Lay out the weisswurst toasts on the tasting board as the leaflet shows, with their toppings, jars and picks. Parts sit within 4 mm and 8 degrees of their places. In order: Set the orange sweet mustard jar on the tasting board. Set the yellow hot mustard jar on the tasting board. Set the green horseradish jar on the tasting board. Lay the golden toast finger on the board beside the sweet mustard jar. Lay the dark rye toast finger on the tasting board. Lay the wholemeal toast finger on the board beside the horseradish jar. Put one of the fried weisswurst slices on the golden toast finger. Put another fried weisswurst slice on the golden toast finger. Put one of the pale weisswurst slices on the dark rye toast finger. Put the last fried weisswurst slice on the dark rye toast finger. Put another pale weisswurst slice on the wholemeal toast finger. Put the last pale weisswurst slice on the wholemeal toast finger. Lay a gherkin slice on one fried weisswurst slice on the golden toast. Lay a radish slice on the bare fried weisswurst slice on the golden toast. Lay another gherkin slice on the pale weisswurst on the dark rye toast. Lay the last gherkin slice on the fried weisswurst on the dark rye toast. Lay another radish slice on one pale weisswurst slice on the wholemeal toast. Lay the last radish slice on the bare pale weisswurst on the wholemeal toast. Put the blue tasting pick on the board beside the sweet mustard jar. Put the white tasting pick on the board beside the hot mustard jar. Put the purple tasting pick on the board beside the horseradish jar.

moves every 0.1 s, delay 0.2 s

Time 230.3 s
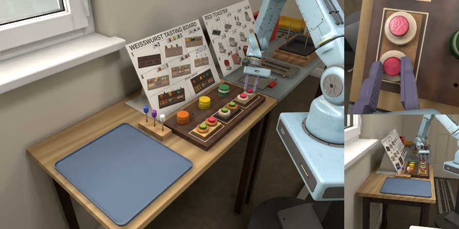C535 R575648508477580445407499537033e598532505

R499496501
R498488504
R493481503502499500500
R482479497504498499500
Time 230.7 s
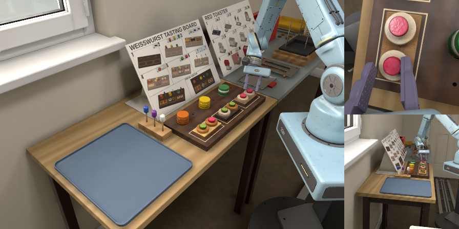C535 R575645508478580445407499537035e598530504

R471480488506497499500
R462483481507497500500
R456486476508496500500
R454491475508496499500
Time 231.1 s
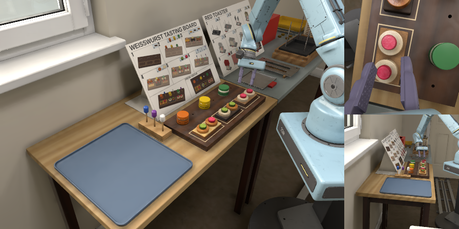C535 R563637504480585451406497533035e593522493

R453493476509496499500
R454494478509497499500
R453495477508496499500e476497475
R452497477508496499500e475500476
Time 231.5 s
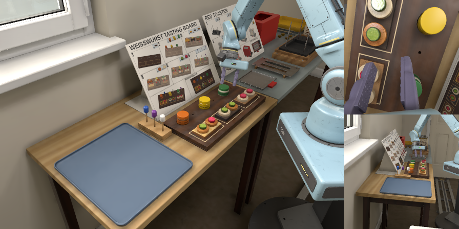C535 R543633494484591461404495527035e581519481

R453497478508496499500
R452497478508496499500
R452498478508496498500
R452498478508496498500
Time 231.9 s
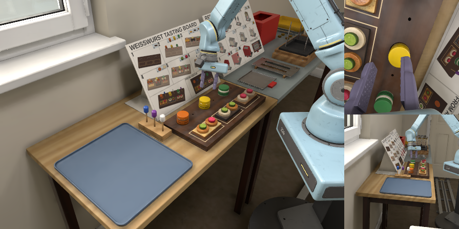C535 R522631484488595471402494520035e570519469

R452497478509495498500
R452498478509495498500
R451499477509496498500
R452500478508496498500
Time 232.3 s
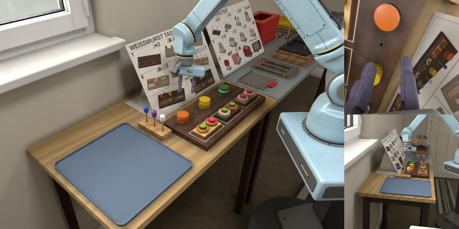C535 R501630475493598483401495512035e557524456

R452500478508495498500
R454503479508495498500
R460506481508496498500
R471510487506497498500
